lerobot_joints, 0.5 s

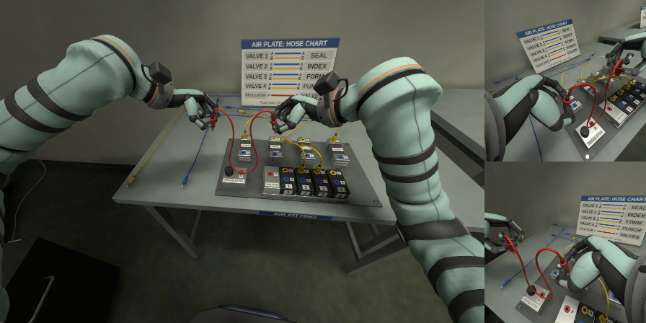R joints 69 29 -15 115 89 -107 108, 521 -1 207, -8 73 -68, 99 12 2, 3, tips 13 28 90, 16 48 92, 5 38 52. L joints 78 75 -36 116 113 -76 86, 516 135 204, -12 -55 -82, -99 16 4, 2, tips 14 -28 90, 18 -48 92, 5 -38 53. Torso joints 166. Base. Head 9 33. Camera 200 14 421, 68 12 -72, 14 -99 -3
{"right_j1.pos": 68.5, "right_j2.pos": 29.0, "right_j3.pos": -14.8, "right_j4.pos": 115.4, "right_j5.pos": 88.9, "right_j6.pos": -106.5, "right_j7.pos": 107.6, "right_grip.pos": 3, "right_thumb_x.pos": 13.2, "right_thumb_y.pos": 28.0, "right_thumb_z.pos": 89.9, "right_index_x.pos": 15.7, "right_index_y.pos": 48.2, "right_index_z.pos": 92.3, "right_middle_x.pos": 5.1, "right_middle_y.pos": 38.2, "right_middle_z.pos": 52.4, "left_j1.pos": 78.4, "left_j2.pos": 75.3, "left_j3.pos": -36.5, "left_j4.pos": 115.5, "left_j5.pos": 112.6, "left_j6.pos": -76.0, "left_j7.pos": 85.6, "left_grip.pos": 3, "left_thumb_x.pos": 13.9, "left_thumb_y.pos": -28.0, "left_thumb_z.pos": 89.8, "left_index_x.pos": 17.7, "left_index_y.pos": -48.4, "left_index_z.pos": 91.6, "left_middle_x.pos": 5.0, "left_middle_y.pos": -37.5, "left_middle_z.pos": 52.7, "t1.pos": 166.3, "forward.pos": 0.0, "left.pos": 0.0, "turn_left.pos": 0.0, "pan.pos": 8.5, "tilt.pos": 33.3}

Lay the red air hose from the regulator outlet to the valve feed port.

{"right_j1.pos": 48.3, "right_j2.pos": 20.6, "right_j3.pos": -9.7, "right_j4.pos": 121.1, "right_j5.pos": 77.5, "right_j6.pos": -92.6, "right_j7.pos": 94.2, "right_grip.pos": 0, "right_thumb_x.pos": 14.3, "right_thumb_y.pos": 34.8, "right_thumb_z.pos": 87.0, "right_index_x.pos": 16.8, "right_index_y.pos": 40.2, "right_index_z.pos": 87.7, "right_middle_x.pos": 5.1, "right_middle_y.pos": 38.3, "right_middle_z.pos": 52.4, "left_j1.pos": 64.8, "left_j2.pos": 64.0, "left_j3.pos": -35.7, "left_j4.pos": 120.5, "left_j5.pos": 92.3, "left_j6.pos": -60.8, "left_j7.pos": 85.4, "left_grip.pos": 0, "left_thumb_x.pos": 16.5, "left_thumb_y.pos": -35.5, "left_thumb_z.pos": 86.0, "left_index_x.pos": 17.2, "left_index_y.pos": -39.3, "left_index_z.pos": 86.0, "left_middle_x.pos": 5.0, "left_middle_y.pos": -37.1, "left_middle_z.pos": 53.4, "t1.pos": 166.6, "forward.pos": -0.1, "left.pos": 0.0, "turn_left.pos": 0.0, "pan.pos": 8.5, "tilt.pos": 33.3}
